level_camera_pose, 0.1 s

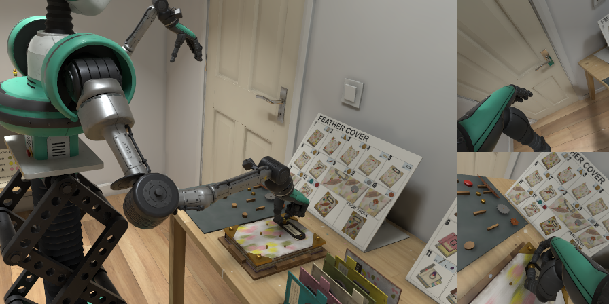R 200 611 1002, -2 100 0, 72 2 70, 4, tips 18 33 107, 19 59 109, 6 45 63, -10 43 56, -22 42 51. L -141 268 1569, 0 100 0, -81 0 -58, 96, tips 15 12 123, 21 -106 124, 4 -106 125, -13 -107 122, -28 -104 102. Base. Camera 651, 2 38 93, 100 -7 0
R550653500498600500572502570004t500500500i500500500m500500500r500500500l500500500 L465567642500600500419500442096t500500500i500500500m500500500r500500500l500500500 B500500500

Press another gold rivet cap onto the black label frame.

R550653500498600500572502570010t500496500i499506500m500499506r500499503l500499503
